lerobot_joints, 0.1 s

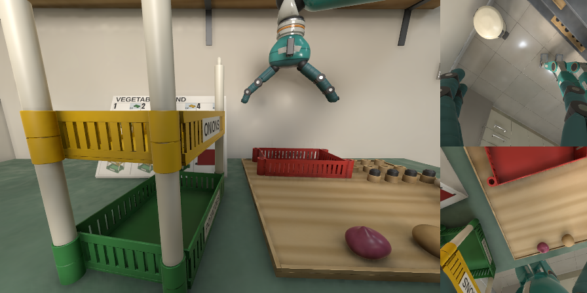R joints 105 96 -81 95 -73 97 -14, 435 -439 1086, -1 -1 -100, -81 -59 1, 126, tips 0 -101 126, 12 102 129, -12 101 129. L joints 99 134 -74 115 -66 101 -84, 234 522 1116, 0 0 -100, 0 -100 0, 126, tips 0 75 145, 12 -74 147, -12 -74 147. Torso joints 467. Base. Head -36 12. Camera 183 -55 1070, 79 -57 -21, -59 -81 0
{"right_j1.pos": 105.1, "right_j2.pos": 96.2, "right_j3.pos": -80.9, "right_j4.pos": 95.1, "right_j5.pos": -72.6, "right_j6.pos": 96.6, "right_j7.pos": -13.6, "right_grip.pos": 100, "right_thumb_x.pos": 0.0, "right_thumb_y.pos": -101.4, "right_thumb_z.pos": 125.9, "right_index_x.pos": 11.5, "right_index_y.pos": 102.1, "right_index_z.pos": 128.7, "right_middle_x.pos": -11.5, "right_middle_y.pos": 101.0, "right_middle_z.pos": 129.4, "left_j1.pos": 99.2, "left_j2.pos": 134.2, "left_j3.pos": -73.6, "left_j4.pos": 115.1, "left_j5.pos": -65.7, "left_j6.pos": 100.8, "left_j7.pos": -83.9, "left_grip.pos": 100, "left_thumb_x.pos": 0.0, "left_thumb_y.pos": 75.1, "left_thumb_z.pos": 145.4, "left_index_x.pos": 11.5, "left_index_y.pos": -74.0, "left_index_z.pos": 146.6, "left_middle_x.pos": -11.5, "left_middle_y.pos": -74.0, "left_middle_z.pos": 146.6, "t1.pos": 466.7, "forward.pos": 0.0, "left.pos": 0.0, "turn_left.pos": 0.0, "pan.pos": -36.0, "tilt.pos": 12.0}

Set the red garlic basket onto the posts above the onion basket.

{"right_j1.pos": 102.6, "right_j2.pos": 96.4, "right_j3.pos": -80.6, "right_j4.pos": 92.2, "right_j5.pos": -74.0, "right_j6.pos": 95.7, "right_j7.pos": -30.7, "right_grip.pos": 100, "right_thumb_x.pos": 0.0, "right_thumb_y.pos": -102.5, "right_thumb_z.pos": 125.7, "right_index_x.pos": 11.5, "right_index_y.pos": 101.9, "right_index_z.pos": 128.7, "right_middle_x.pos": -11.5, "right_middle_y.pos": 102.5, "right_middle_z.pos": 128.6, "left_j1.pos": 99.2, "left_j2.pos": 134.1, "left_j3.pos": -73.6, "left_j4.pos": 115.1, "left_j5.pos": -65.7, "left_j6.pos": 100.8, "left_j7.pos": -83.9, "left_grip.pos": 100, "left_thumb_x.pos": 0.0, "left_thumb_y.pos": 75.1, "left_thumb_z.pos": 145.4, "left_index_x.pos": 11.5, "left_index_y.pos": -74.0, "left_index_z.pos": 146.6, "left_middle_x.pos": -11.5, "left_middle_y.pos": -74.0, "left_middle_z.pos": 146.5, "t1.pos": 466.7, "forward.pos": -0.1, "left.pos": -0.1, "turn_left.pos": 0.0, "pan.pos": -36.0, "tilt.pos": 11.9}
